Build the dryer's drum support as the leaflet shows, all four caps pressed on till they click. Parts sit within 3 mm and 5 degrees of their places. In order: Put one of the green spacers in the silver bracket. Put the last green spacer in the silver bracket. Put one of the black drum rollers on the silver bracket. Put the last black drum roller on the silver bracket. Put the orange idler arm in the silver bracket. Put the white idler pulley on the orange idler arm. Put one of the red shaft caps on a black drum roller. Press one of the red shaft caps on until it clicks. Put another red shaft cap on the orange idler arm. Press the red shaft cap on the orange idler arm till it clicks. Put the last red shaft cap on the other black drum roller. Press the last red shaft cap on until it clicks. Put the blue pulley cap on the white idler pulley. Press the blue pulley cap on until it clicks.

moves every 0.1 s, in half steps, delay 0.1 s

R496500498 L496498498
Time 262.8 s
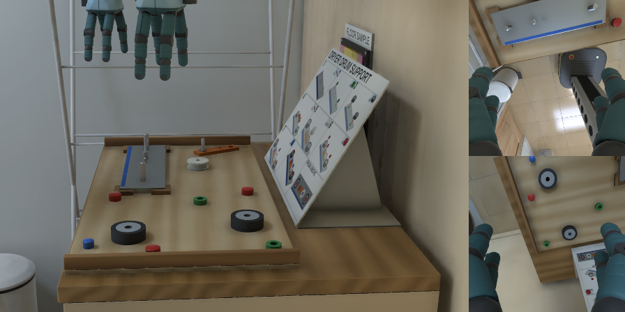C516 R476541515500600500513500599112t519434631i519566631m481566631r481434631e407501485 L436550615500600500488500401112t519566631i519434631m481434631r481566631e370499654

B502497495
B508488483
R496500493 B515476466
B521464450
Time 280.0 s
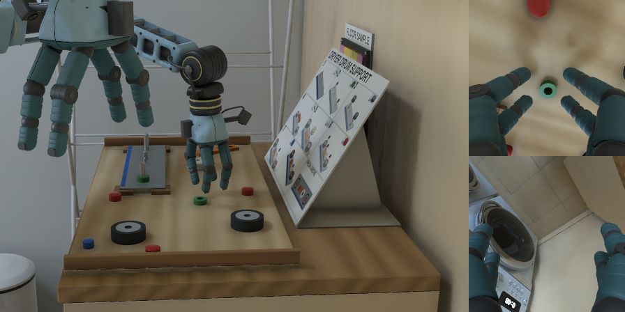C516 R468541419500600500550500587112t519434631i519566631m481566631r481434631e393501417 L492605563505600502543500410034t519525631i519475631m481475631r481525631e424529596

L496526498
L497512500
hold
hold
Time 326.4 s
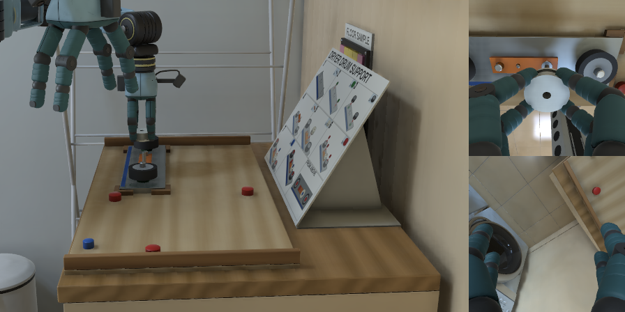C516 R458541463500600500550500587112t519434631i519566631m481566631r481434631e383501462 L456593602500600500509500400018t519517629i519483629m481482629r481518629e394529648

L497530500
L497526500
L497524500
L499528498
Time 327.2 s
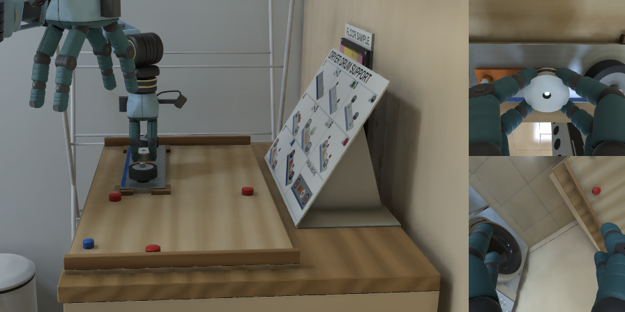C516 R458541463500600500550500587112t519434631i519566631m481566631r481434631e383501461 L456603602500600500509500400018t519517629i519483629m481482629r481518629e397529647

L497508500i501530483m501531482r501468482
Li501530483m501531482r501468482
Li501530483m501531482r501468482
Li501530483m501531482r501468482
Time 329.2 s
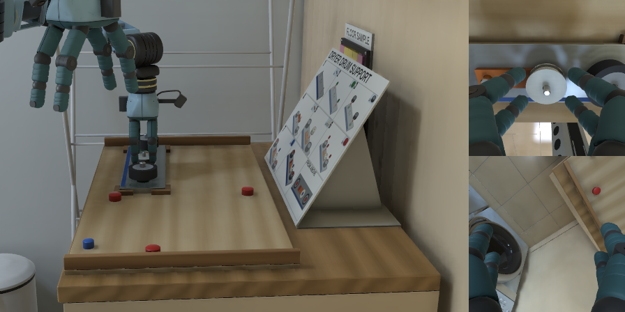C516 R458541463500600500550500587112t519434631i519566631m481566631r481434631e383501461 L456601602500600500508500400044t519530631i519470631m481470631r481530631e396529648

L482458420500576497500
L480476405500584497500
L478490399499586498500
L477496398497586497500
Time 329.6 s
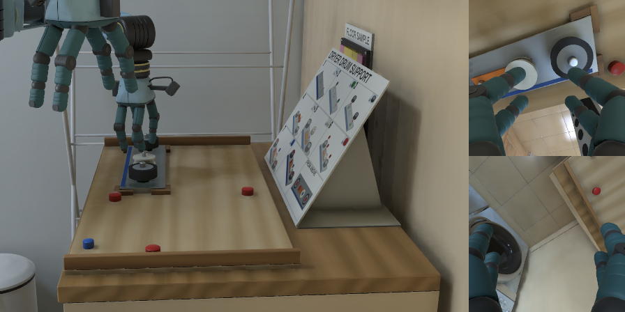C516 R458541463500600500550500587112t519434631i519566631m481566631r481434631e383501461 L454593591502600500471500404044t519530631i519470631m481470631r481530631e401529646

L477498398496586498500
L478502397496588498500
L480506398496588498500
L479518407496584498500
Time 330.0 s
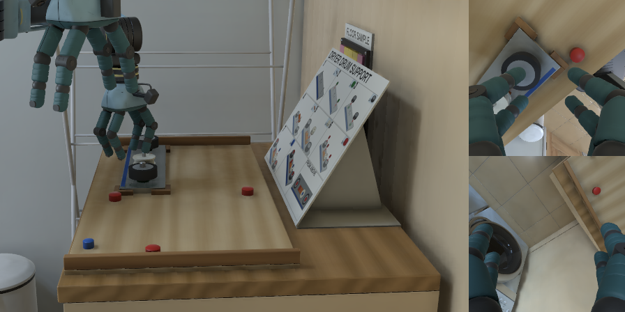C516 R458541463500600500550500587112t519434631i519566631m481566631r481434631e382501461 L451592574502600498429500430044t519530631i519470631m481470631r481530631e412530642

L482532422496576498500
L486534445497558500500
L492524470497534500500
hold
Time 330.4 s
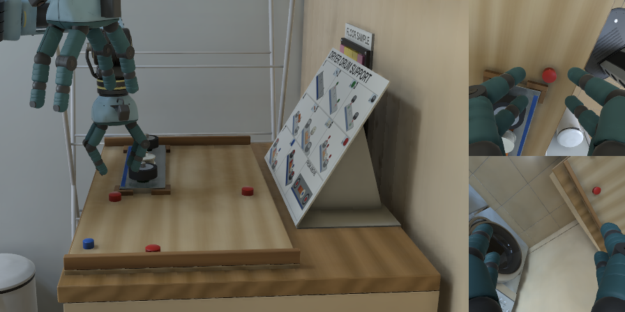C516 R458541463500600500550500587112t519434631i519566631m481566631r481434631e382501461 L448597560501600496405500468044t519530631i519470631m481470631r481530631e423532635

hold
hold
hold
L497514500t500495500i500505500m500505500r500495500
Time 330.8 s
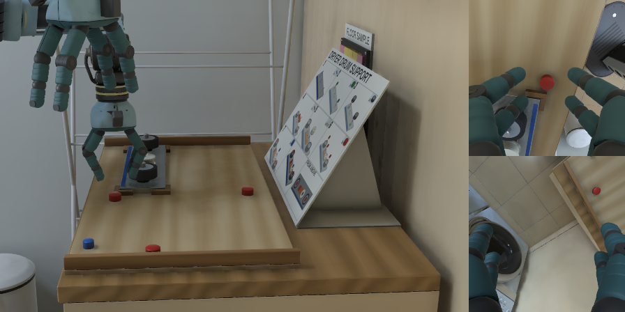C516 R458541463500600500550500587112t519434631i519566631m481566631r481434631e382501461 L448598559501600495404499474044t519530631i519470631m481470631r481530631e424532634

L497530497
L496548498502500499500i500505500m500505500r500495500
L497556497t500497500i500506499m500506499r500494499
L497554500t500491498i500515496m500515496r500485496
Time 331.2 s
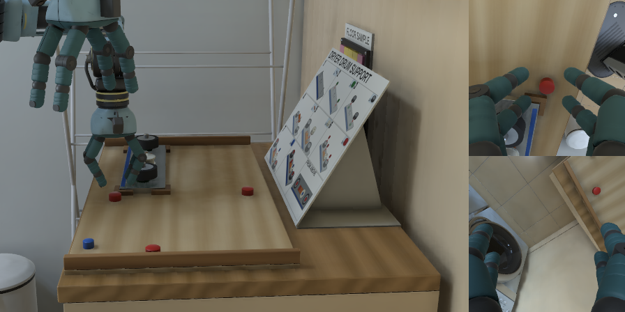C516 R458541463500600500550500587112t519434631i519566631m481566631r481434631e382501461 L448602559501600495404500473035t519525631i519474631m481474631r481526631e425533633

L499544498t500497500i500505499m500505499r500495499
L497528500t500501501i500498501m500498501r500503501
Lm500493502
Lm500494501r500507501
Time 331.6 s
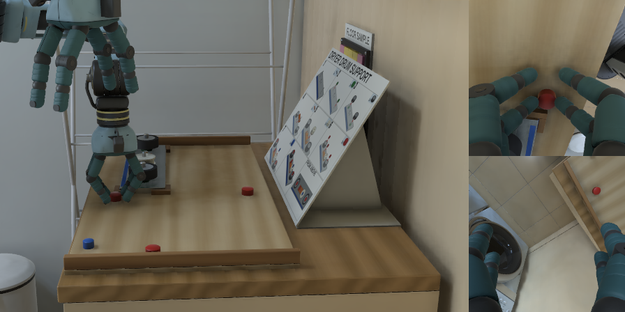C516 R458541463500600500550500587112t519434631i519566631m481566631r481434631e382501461 L448610559501600495404500474024t519521631i519481630m481481630r481519630e426535632

Lr500503500
hold
hold
Lt500494500i500506500m500504501r500496501
hold
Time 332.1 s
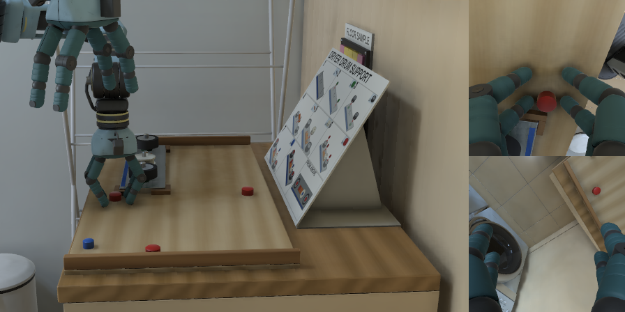C516 R458541463500600500550500587112t519434631i519566631m481566631r481434631e382501461 L448611559501600495404500474031t519523631i519476631m481477631r481524631e426535632

Lt500494499m500504500
Li500504500m500506500r500494500
Lt500496499i500505499m500506498r500494498
Lt500493498i500510496m500511496r500488496
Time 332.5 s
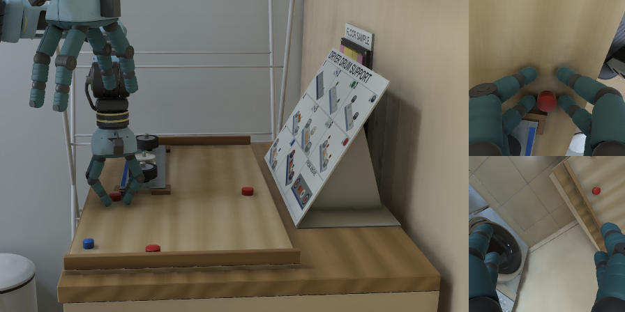C516 R458541463500600500550500587112t519434631i519566631m481566631r481434631e382501461 L448611559501600495404500474019t519517631i519482631m481480631r481521632e426535632

Lt500489496i500516493m500516493r500483493
Lt500502501i500498501m500501501r500497500
L496496498
L496494498r500497501
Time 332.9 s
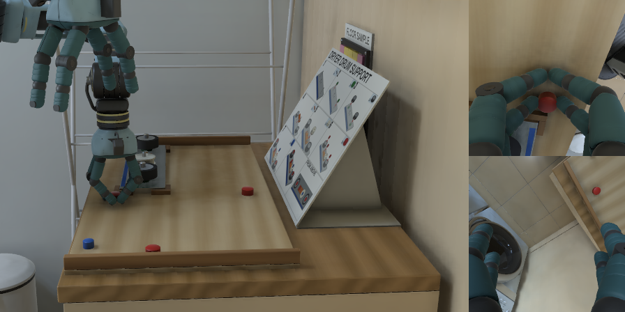C516 R458541463500600500550500587112t519434631i519566631m481566631r481434631e383501461 L448611559501600495404500473000t519509628i519493627m481483630r481518630e426535632

L497484500m500502500
L499468498
L498440504500494500500r500496499
L498410510500486500500i500499500m500504499
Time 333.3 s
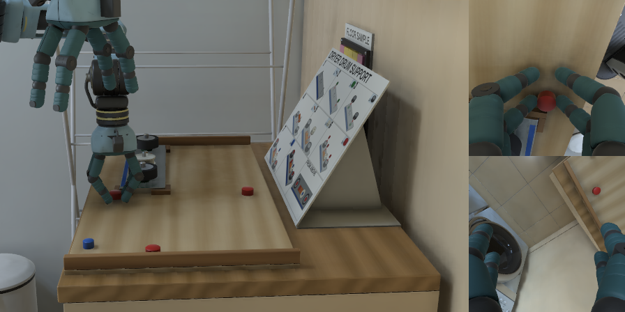C516 R458541463500600500550500587112t519434631i519566631m481566631r481434631e382501461 L448609559501600495404500473016t519516631i519484631m481481632r481518632e426535632

L502398536500474500500r500496499
L505408573500466500500m500505499r500495499
L509436610500460500500m500505498r500495498e403486562
L510462632500458500500m500506498e383492563
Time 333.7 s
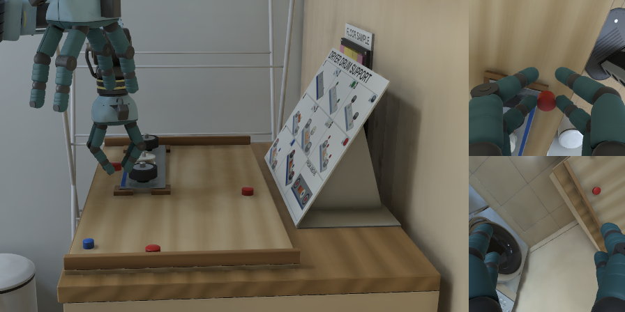C516 R458541463500600500550500587112t519434631i519566631m481566631r481434631e382501461 L449594563502600495407500463016t519516631i519484631m481481632r481518632e420531637

L512484644501456502500e379500553
L512494647501456502500r500495498
L513498648501456502500m500506498
L513500648503456500500r500494498
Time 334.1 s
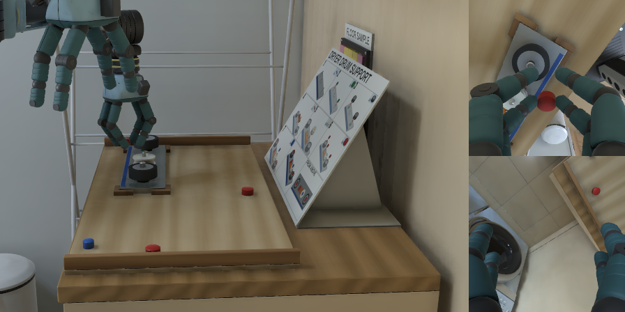C516 R458541463500600500550500587112t519434631i519566631m481566631r481434631e383501462 L451590586503600495419500442017t519516631i519483631m481482632r481518632e400530647

L513500651503456500500m500507498
L513500651503456500500e429496507
L512498650502458499500e443502502
L512498647502458499500r500493498e457502500
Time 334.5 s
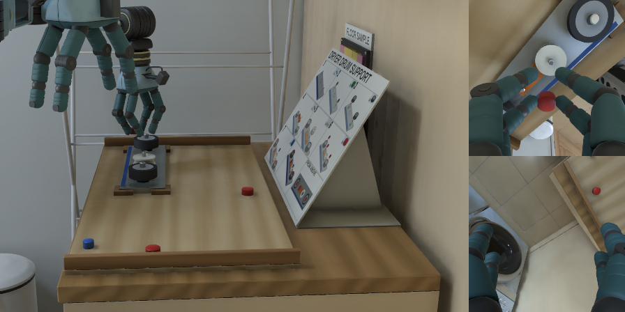C516 R458541463500600500550500587112t519434631i519566631m481566631r481434631e383502462 L454590610504600496436499424017t519516631i519483631m481482632r481518631e385528649

L510498632503462500500m500508498e473498500
L509500610503468500500m500508497e484502500
L505500575503478500500r500493497e494498500
L502500541m500508497e500500500
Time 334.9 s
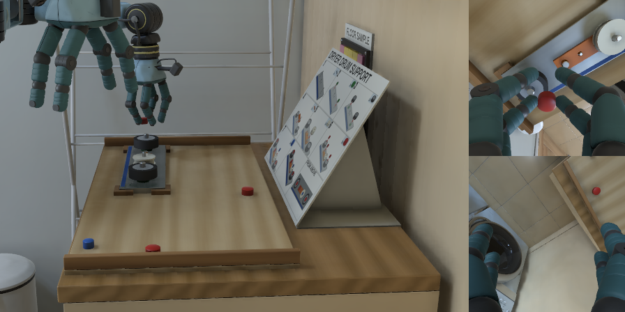C516 R458541463500600500550500587112t519434631i519566631m481566631r481434631e383502462 L456590632504600497454499411017t519516631i519483631m481482632r481518631e379529649

Lm500508497r500492497
L497498505
Lm500508497
hold
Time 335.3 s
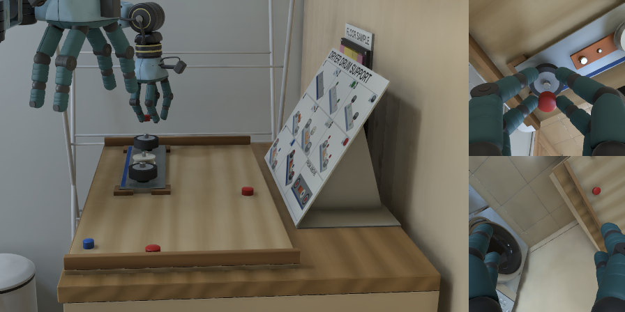C516 R458541463500600500550500587112t519434631i519566631m481566631r481434631e383502462 L457590637504600498458500409017t519516631i519483631m481483631r481518631e378529649

Lr500491498
L499500498
L500510497m500509498
L500522497m500509497r500490497
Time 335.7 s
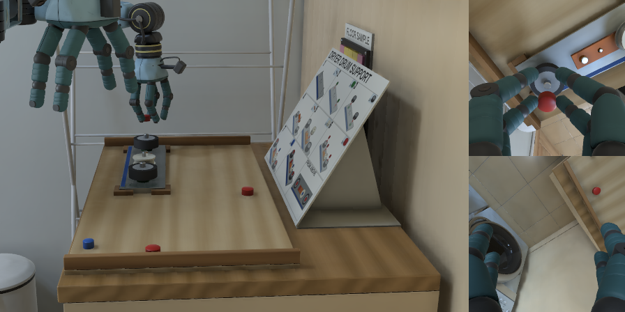C516 R458541463500600500550500587112t519434631i519566631m481566631r481434631e383502462 L457590637505600498458500409017t519516631i519483631m481483631r481518631e378529649

L500534497
L499538498
L497536500
L497530500r500490496
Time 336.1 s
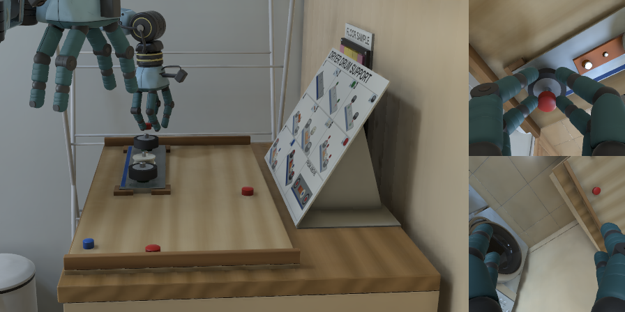C516 R458541463500600500550500587112t519434631i519566631m481566631r481434631e383502462 L457596637504600498458500409017t519516631i519483631m481483631r481518632e379529649

L497520500m500510497r500489496
L497514500
hold
hold
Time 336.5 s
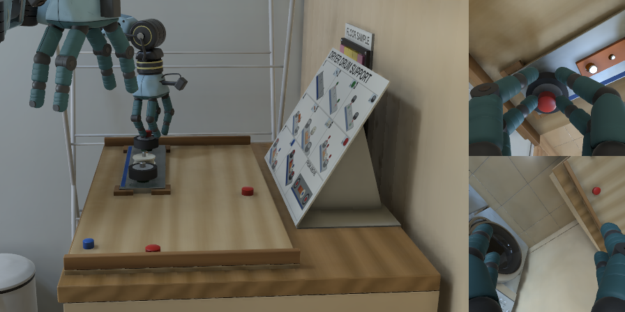C516 R458541463500600500550500587112t519434631i519566631m481566631r481434631e383502462 L457599637504600498458500409017t519516631i519483631m481483631r481517631e380529649

L497500500r500489496
hold
Lm500511497
hold
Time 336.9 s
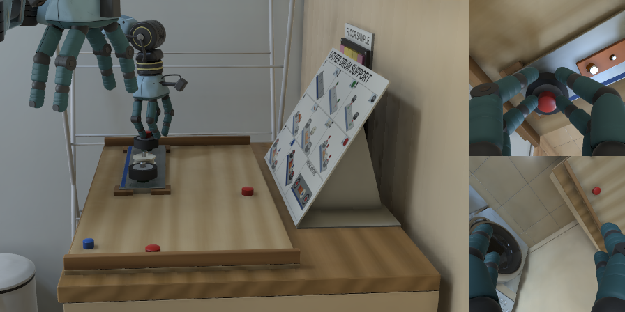C516 R458541463500600500550500587112t519434631i519566631m481566631r481434631e383502462 L457600637504600498458500409017t519516631i519483631m481483631r481517631e380529649

Lr500488496
Lt500508500i500492500m500502497r500497497
Lm500501497r500498497
Lm500500497r500499497
Lm500499498r500500498
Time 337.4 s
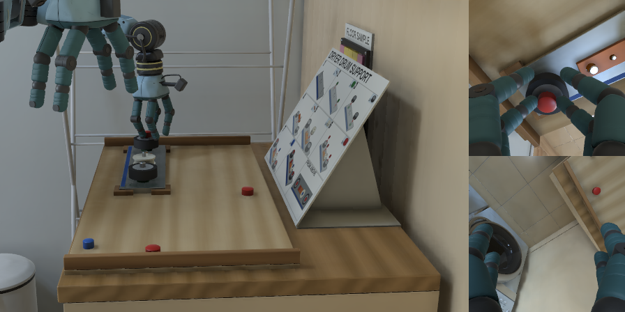C516 R458541463500600500550500587112t519434631i519566631m481566631r481434631e383502462 L457600637504600498458500409029t519523631i519478631m481482630r481518630e380529649

Lm500498499r500501499
Lm500497500r500502500
L497494500m500496502r500503501
L496488498m500496502r500504502
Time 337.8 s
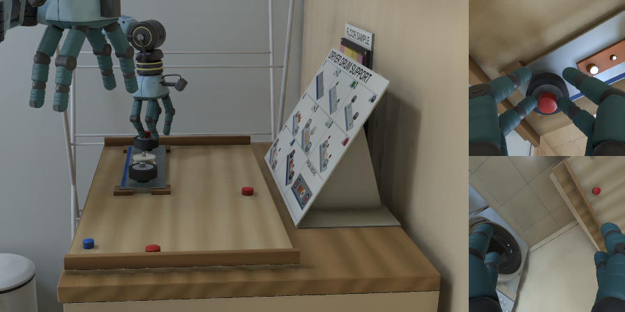C516 R458541463500600500550500587112t519434631i519566631m481566631r481434631e383502462 L457600637505600498458500409032t519524631i519476631m481480629r481520629e380529649

L496480498r500504502
L496474498m500498501e493506501
L496476498
hold
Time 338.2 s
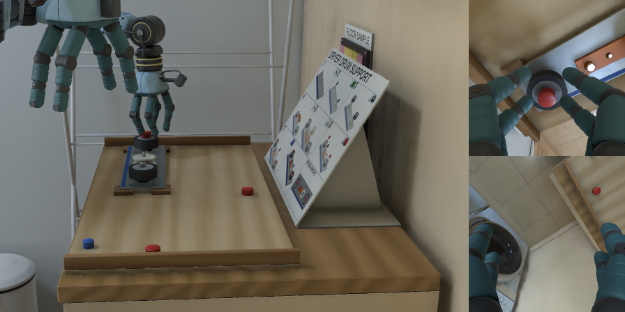C516 R458541463500600500550500587112t519434631i519566631m481566631r481434631e383502462 L457597637505600498458500409032t519524631i519475631m481476631r481524631e379529649

L497492500
hold
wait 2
Lt500495500i500506500m500505500r500495500
hold
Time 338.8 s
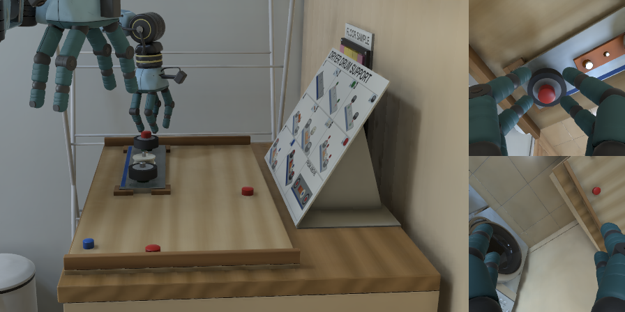C516 R458541463500600500550500587112t519434631i519566631m481566631r481434631e383502462 L457595637505600498458500409032t519524631i519475631m481476631r481524631e379529649

Lt500495500m500505500r500495500
Lt500495500i500506500m500505500r500495500
Lt500495500i500506500m500505500r500495500
Lt500495500i500506500m500505500r500495500
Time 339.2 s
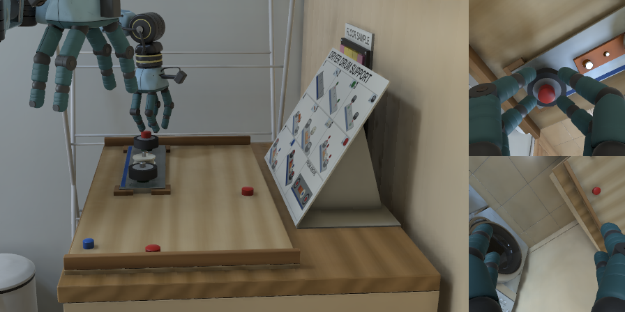C516 R458541463500600500550500587112t519434631i519566631m481566631r481434631e383502462 L457595637505600498458500409021t519518631i519481631m481481631r481519631e379529649

Lt500495500i500506500m500505500r500495500
Lt500495500i500506500m500505500r500495500
Lt500495500i500506500m500505500r500495500
Lt500495500i500506500m500505500r500495500
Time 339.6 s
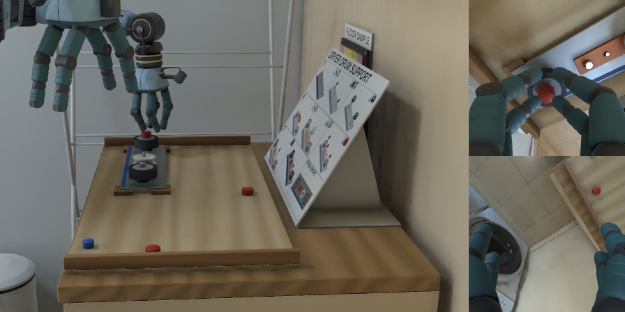C516 R458541463500600500550500587112t519434631i519566631m481566631r481434631e383502462 L457595637504600498458500409008t519512631i519488631m481487631r481513631e379529649

Lt500495500i500506500m500505500r500495500
Lt500495500m500505500r500495500
Lm500505500r500495500
L497502500t500496498i500506497m500504498r500496498
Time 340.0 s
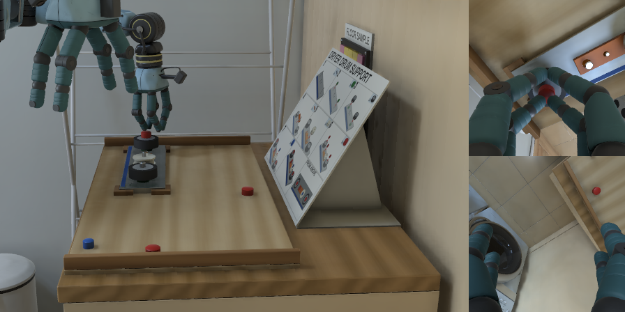C516 R458541463500600500550500587112t519434631i519566631m481566631r481434631e383502462 L457595637504600498458500409000t519507632i519493632m481492631r481508631e379529649

L497504500t500495498i500508497m500506498r500494498
L497508500
L497512500t500495498i500507497r500495498
L497516500m500505498
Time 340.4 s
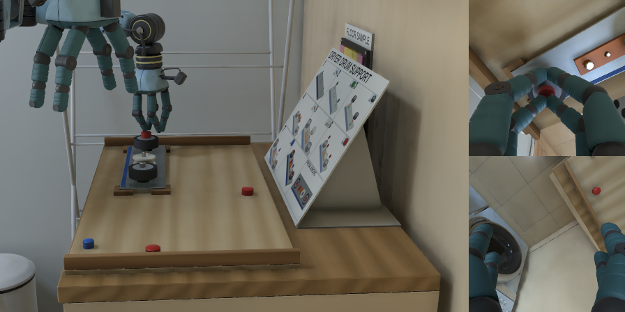C516 R458541463500600500550500587112t519434631i519566631m481566631r481434631e383502462 L457596637504600498458500409000t519506632i519494632m481493631r481506631e379529649

L497522500
L497528500t500496498
L497528500i500506497
hold
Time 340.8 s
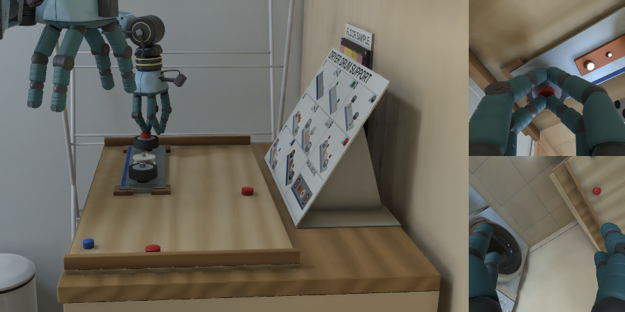C516 R457541463500600500550500587112t519434631i519566631m481566631r481434631e383502462 L457597637504600499458501409000t519506631i519494632m481493631r481506630e380529649

L498520501r500496499
L498510501t500497498m500505499
L498498501i500506497r500497499
L498486501i500505497
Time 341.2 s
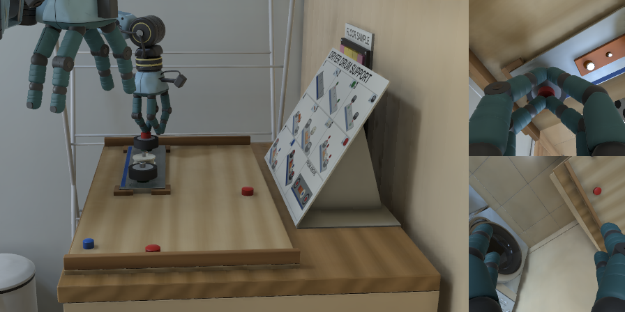C516 R457541463500600500550500587112t519434631i519566631m481566631r481434631e383502462 L457597637504600499458501409000t519506631i519494632m481493630r481505630e380529649

L498480501
hold
L495486497
L495494497t500497499
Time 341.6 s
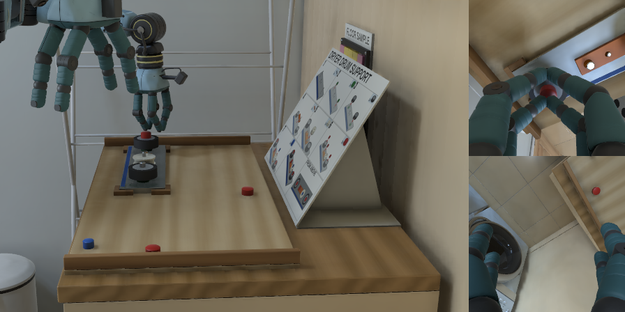C516 R458541464500600500550500587112t519434631i519566631m481566631r481434631e383502462 L457595637504600498458500409000t519506631i519494631m481493631r481506630e379529649

hold
Lt500498499
Li500504498
hold
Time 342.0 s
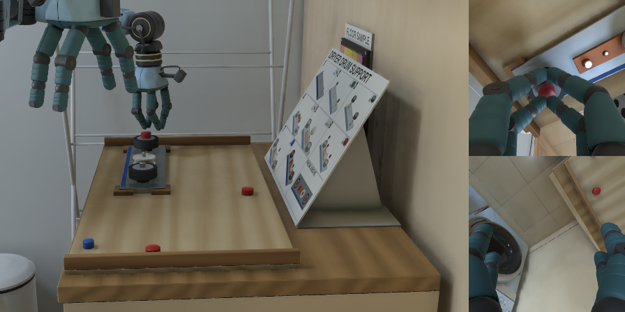C516 R458541463500600500550500587112t519434631i519566631m481566631r481434631e383502462 L457595637504600498458500409000t519506631i519494631m481493631r481506630e379528649

L505492490t500500499i500502499m500502499r500498499
L517482477t500508500i500493500m500494500r500507500
L537476454t500517501i500483501m500484501r500516501e545508500
L560480432t500518500i500480500m500482500r500518500e574510496
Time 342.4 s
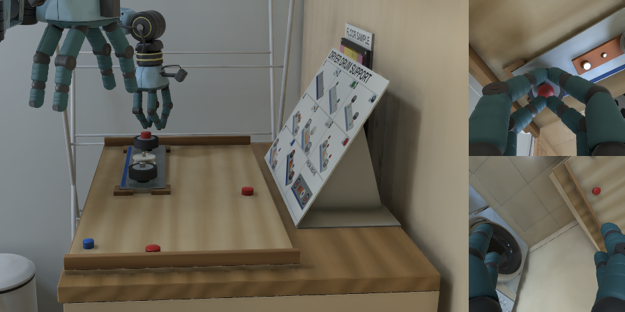C516 R458541463500600500550500587112t519434631i519566631m481566631r481434631e383502462 L458594636505600498458500409000t519508630i519493631m481493631r481507630e380528649

L578486413t500513500i500485500m500486500r500514500e598510491
L587492402t500505500i500493500r500507500e612506482
L589496395i500498500e615506473
L589498395m500499500
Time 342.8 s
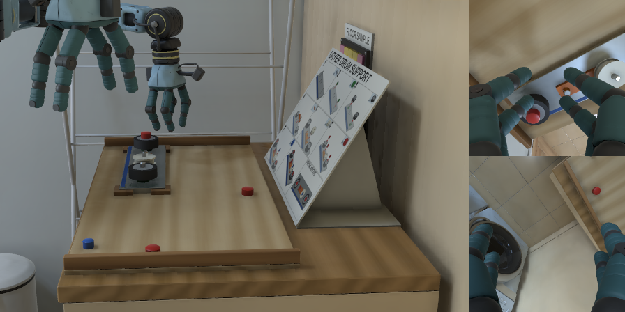C516 R458541463500600500550500587112t519434631i519566631m481566631r481434631e383501462 L469591624504600498458500409034t519526631i519475631m481476631r481524631e394530648

L587498396500500497500t500499500
L587498396
L587498396i500501500m500501500
L590498397t500499500
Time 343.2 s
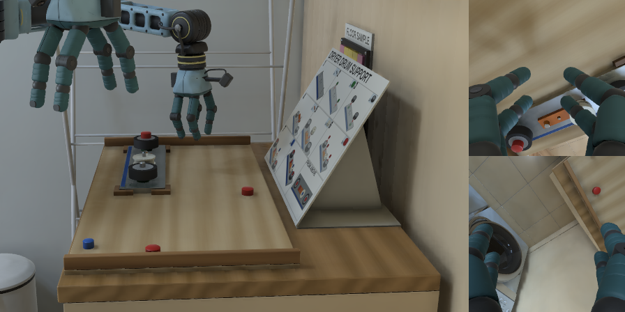C516 R458541463500600500550500587112t519434631i519566631m481566631r481434631e383501461 L484591607504600498458500409034t519525631i519475631m481475631r481524631e413531641

L590498397
L590498397
L589504398e591506398
L587512399e587504386
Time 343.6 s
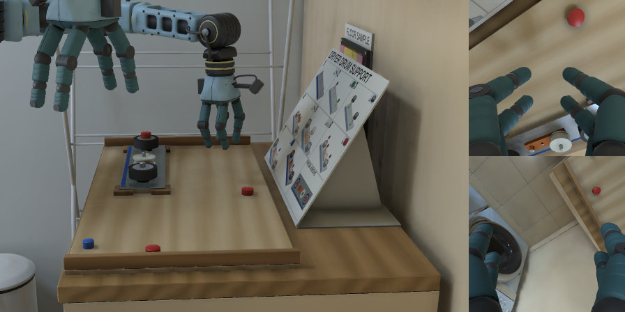C516 R458541463500600500550500587112t519434631i519566631m481566631r481434631e382501461 L500591590504600498458500409033t519524631i519476631m481476631r481524631e430532629

L575524413
L558536433
L535536458
L517526480
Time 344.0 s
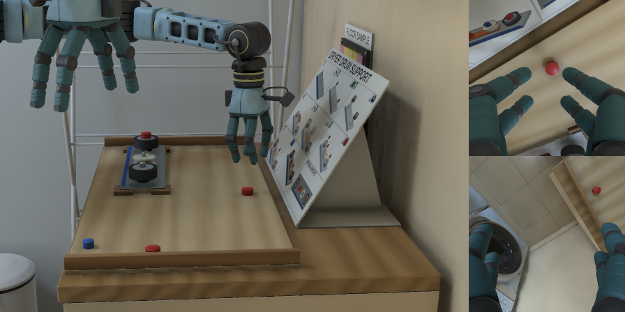C516 R458541463500600500550500587112t519434631i519566631m481566631r481434631e382501461 L513595575504600498458500409032t519524631i519476631m481476631r481524631e442533611

hold
hold
hold
hold
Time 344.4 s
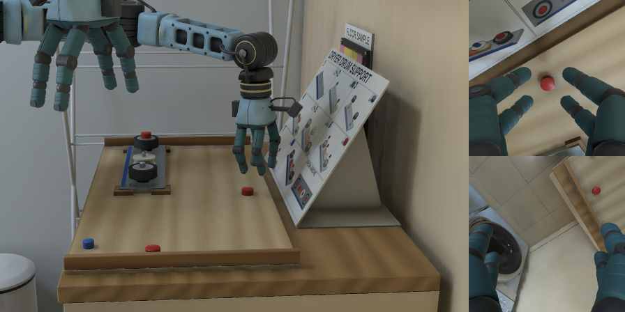C516 R458541463500600500550500587112t519434631i519566631m481566631r481434631e382501461 L515598572505600498458500409032t519524631i519476631m481476631r481524631e444535608

L496512498
L496530498
L496548498
L497558500
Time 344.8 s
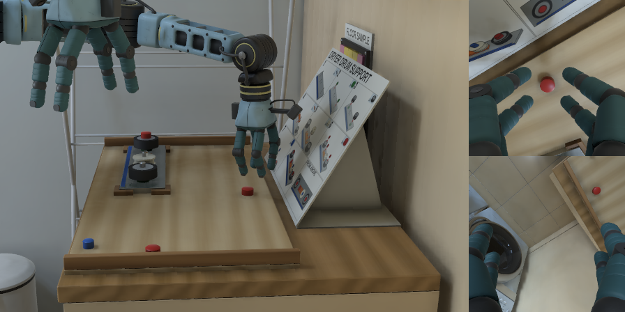C516 R458541463500600500550500587112t519434631i519566631m481566631r481434631e382501462 L515600572505600498458500409032t519524631i519476631m481476631r481524631e444535607

L497554500
L496542498
L496526498
hold
